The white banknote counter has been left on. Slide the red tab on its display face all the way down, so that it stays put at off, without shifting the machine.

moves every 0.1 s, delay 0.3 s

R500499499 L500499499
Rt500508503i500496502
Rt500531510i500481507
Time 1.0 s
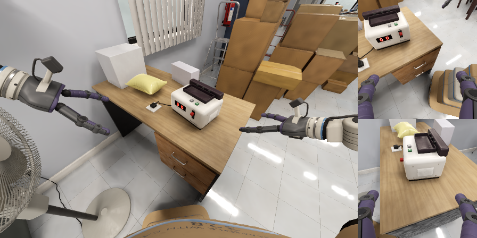C546 R574586327452557567583505555126t500426646i500574647e636569242 L446559313565571527539500408126t500575646i500426647e367511247

Rt500564508i500458510
Rt500587493i500447508
Rt500583476i500451502
Ri500469499
Ri500492499
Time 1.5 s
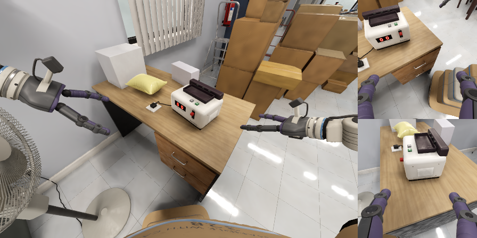C546 R574586328452557567583505555085t500456656i500557653e636569242 L446559313565571527539499408126t500575646i500426647e367511247

Rt500513491i500487498
Rt500506494i500471489
Rt500490500i500475473
Rt500481501i500481458
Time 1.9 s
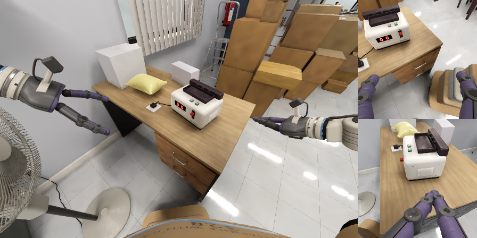C546 R574586328452557567583505555000t500522644i500532658e636569242 L446559313565571527539499408126t500575646i500426647e367511247

Rt500480501i500486459
Ri500488469
Rt500492501
Rt500497500i500501497
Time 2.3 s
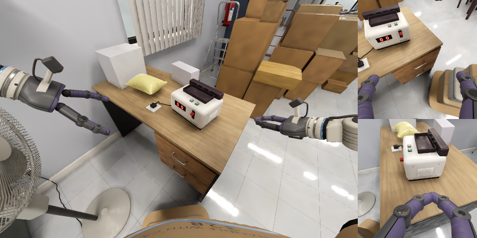C546 R574586328452557567583505555000t500517640i500526645e636569242 L446559313565571527539499408126t500575646i500426647e367511247

Rt500499500i500499496
R497497500498502500500t500501501i500499496
R494497503494505501500i500499496e511467513
R490496508490509502500i500499498e515441523
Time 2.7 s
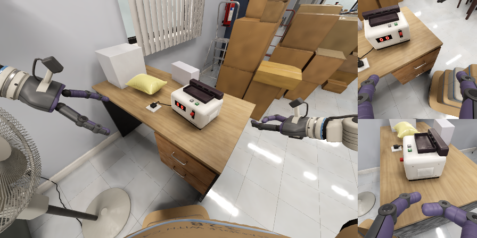C546 R574586327452557567583505555000t500498645i500514613e636569242 L446559313565571527539499408126t500575646i500426647e367511247

R487496512487512503500e510420535
R483496514486514504500t500501500i500499499e497414544
R479497515486515504500e483423549
R475497518487516504500e471436554 L499498498
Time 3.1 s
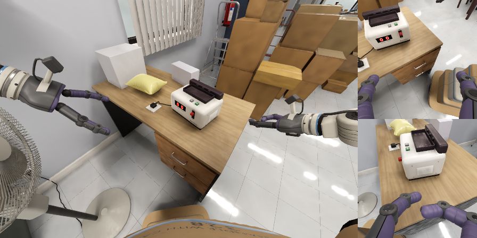C546 R572586330456562565587510549000t500499646i500512609e639555247 L446559313565571527539500408126t500575646i500426647e367511247

R472499519488516505500e464455553
R468500520490517505500e458468552
R464501521491519505500e453477552
R459502521492520505500e443481550
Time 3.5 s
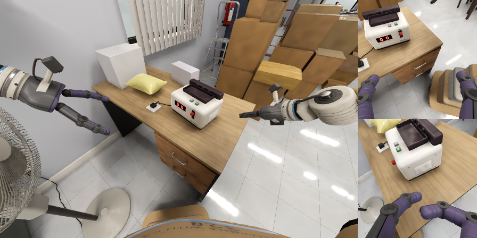C546 R564585337466573560594523525000t500500646i500512608e634523267 L446559313565571527539500408126t500575646i500426647e367511246

R454505522492521505500e433482546
R449510523493523504500
R446515523493524503500
R450521521494525503500
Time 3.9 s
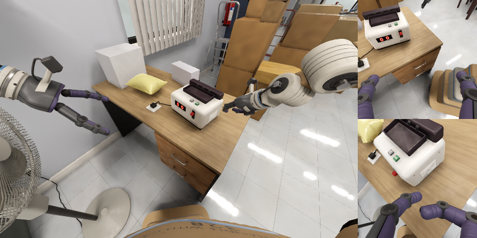C546 R549587346476579557595531496000t500500646i500512608e614512289 L446559312565571527539500408126t500575646i500426647e367511246

R457526519496524504500
R471525515499519503500
R483521511501514503500
R493513507501509502500
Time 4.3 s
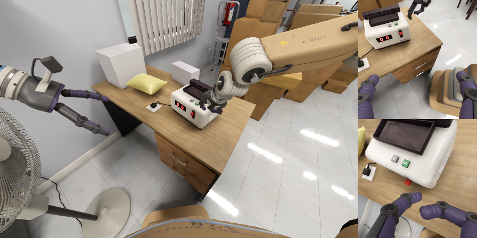C546 R528594356491585553585533460000t500500646i500512608e580510304 L446559312565571527539499408126t500575646i500426647e368511246

hold
hold
R502498500
hold
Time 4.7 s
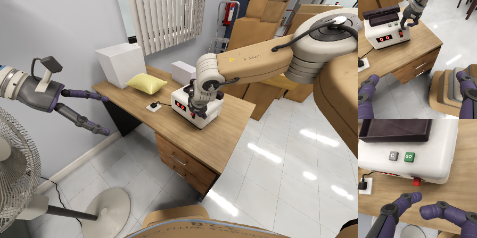C546 R519603361500585552574536442000t500500646i500512608e564518308 L446559312565571527539499408126t500575646i500426647e368511246

hold
L501499499
hold
R503497498
hold
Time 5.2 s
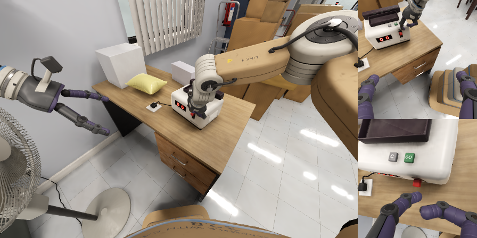C546 R519604361500585552573536442000t500500646i500512608e564518308 L446559312565571527539499408126t500575646i500426647e368511246

R502498499
hold
hold
R501501504
R500504510
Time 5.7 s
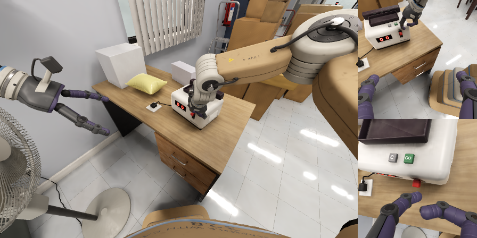C546 R519603361500585553573536442000t500500646i500512608e564518308 L446559312565571527539499408126t500575646i500426647e368511246

R499508515
R499511515
R499513511
R500514506
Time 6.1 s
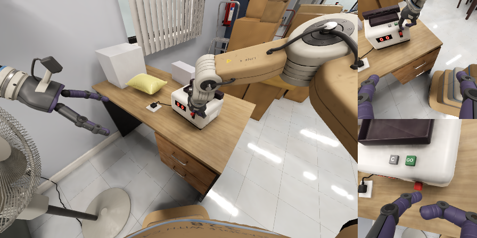C546 R519605364500585552573536442000t500500646i500512608e563519308 L446559312565571527539499408126t500575646i500426647e368511246

R501513502
R501512500
R501511499
R501510499
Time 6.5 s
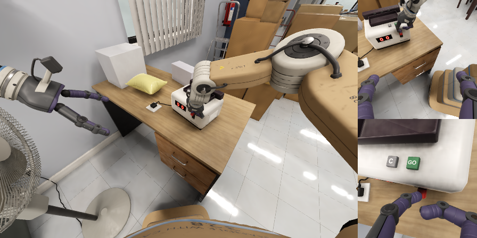C546 R518611369500585552573536442000t500500646i500512608e561524309 L446559312565571527539499408126t500575646i500426647e368511246

R501508499
R501507499
R502506499t500500501
R502505498
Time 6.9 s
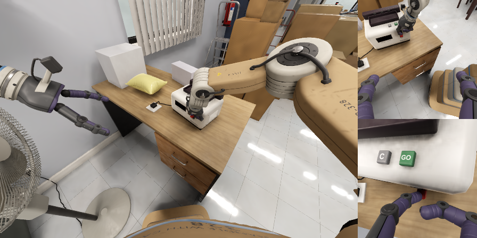C546 R518616369500585552573536442000t500500646i500512608e560528310 L446559312565571527539499408126t500575646i500426647e368511246

R502505498
R502505499500500500500
hold
Rt500499501
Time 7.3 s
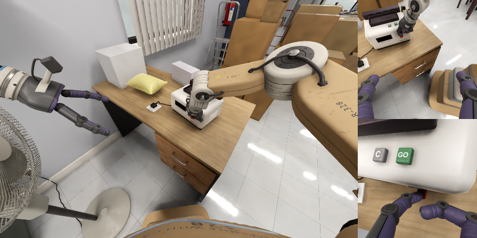C546 R518617369500585553573536442000t500500646i500512608e560529311 L446559312565571527539499408126t500575646i500426647e368511246

R501503498
R498497494
R494488488
R490476480t500499501
R487467473t500500499e493476494
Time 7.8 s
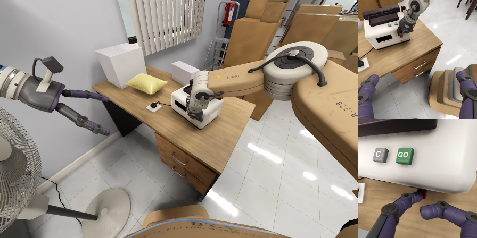C546 R518617369500585553573537442000t500500646i500512608e560530311 L446559313565571527539499408126t500575646i500426647e368511247

R487467470e491474492
R488469470t500501499
R491476475
R494482482
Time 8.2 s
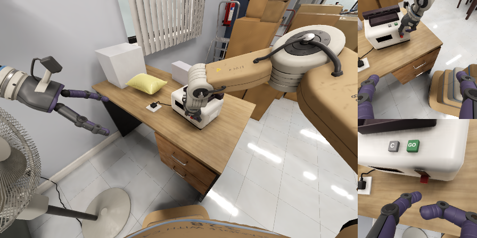C546 R513607360499585553573537443000t500500646i500512608e559523309 L446559312565571527539499408126t500575646i500426647e368511246

R497490490
hold
hold
hold
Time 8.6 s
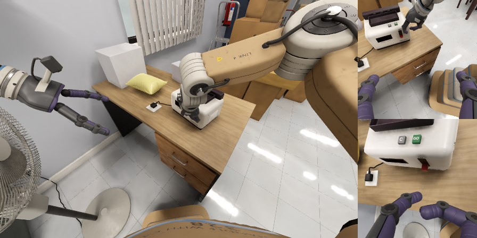C546 R509599352499585553573537443000t500500646i500512608e556515306 L446559312565571527539499408126t500575646i500426647e368511246

Rt500496502i500500504
Rt500478506i500509521
Rt500458507i500533537
Rt500439501i500550534
Rt500448495i500552517
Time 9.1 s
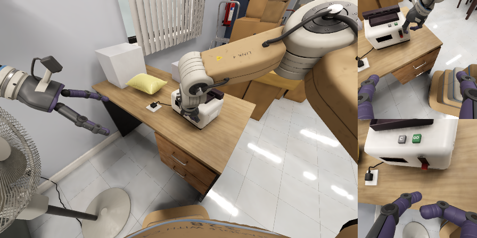C546 R509599351500585553573536442000t500498647i500512611e556514306 L446559312565571527539499408126t500575646i500426647e368511246

Ri500534503
Rt500485495
Ri500506499
hold
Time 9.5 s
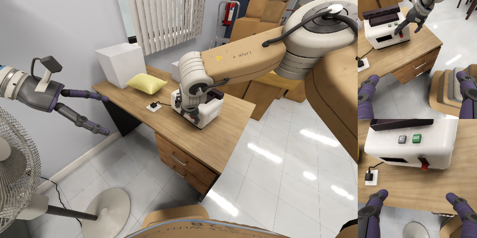C546 R509598351500585553573536442113t500434650i500564648e556514306 L446559312565571527539499408126t500575646i500426647e368511246

hold
hold
hold
hold
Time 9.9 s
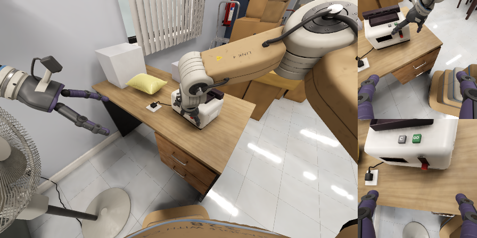C546 R509598351500585553573536442126t500425646i500574647e556514306 L446559312565571527539499408126t500575646i500426647e368511246

hold
hold
hold
hold
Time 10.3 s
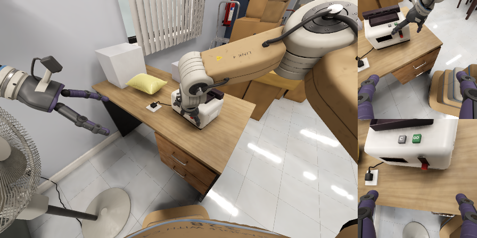C546 R509598351500585553573536442126t500425646i500574647e556514306 L446559312565571527539499408126t500575646i500426647e368511246

hold
hold
hold
hold
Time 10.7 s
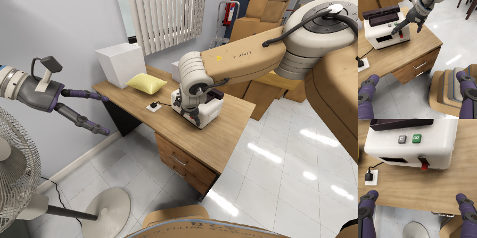C546 R509598351500585553573536442126t500425646i500574647e556514306 L446559312565571527539499408126t500575646i500426647e368511246

done
